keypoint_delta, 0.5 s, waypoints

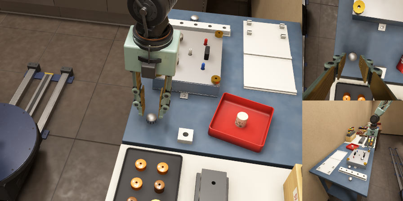R 10 727 631, 0 100 0, 99 0 -17, 42. Camera 782, 1 74 67, 100 -1 0

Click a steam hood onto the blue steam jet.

R500532501500501499500501499
